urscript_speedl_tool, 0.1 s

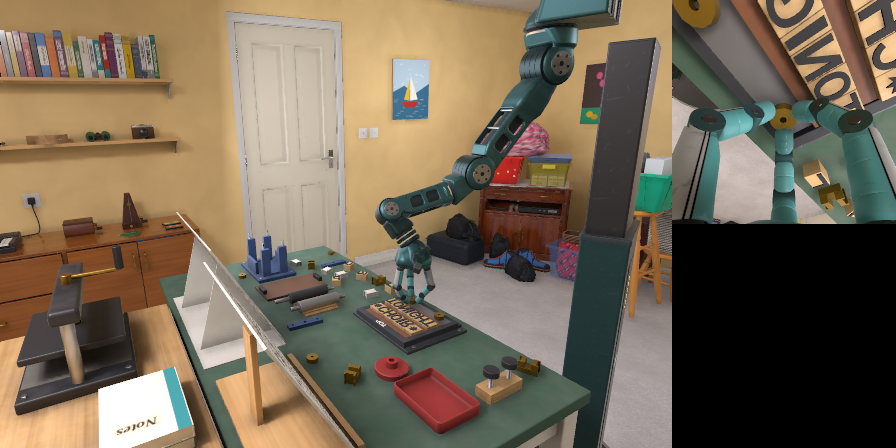R 194 489 1031, 0 100 1, -84 0 55, 19, tips 0 -18 152, 15 9 151, -16 9 151. Base. Camera 526, -1 26 97, 100 3 0

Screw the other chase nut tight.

speedl(in_tool([-0.003, 0.001, 0.008, 0.03, 0.00, 1.98]), a=5)
rq_move(247)
set_thumb([0.000, 0.000, 0.000])
set_index([0.000, 0.000, 0.000])
set_middle([0.000, 0.000, 0.000])
set_base([0.000, 0.000, 0.00])
